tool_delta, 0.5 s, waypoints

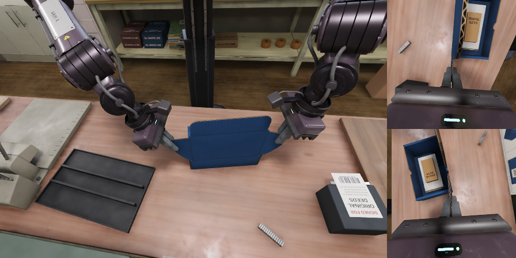R -86 445 276, 46 88 -7, -15 0 -99, 2. L 207 430 280, -17 99 -1, -4 0 100, 2. Base. Camera 1390, -5 80 60, 100 7 0

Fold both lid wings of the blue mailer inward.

R502488502480502529501 L501511501511501462502 B500500500
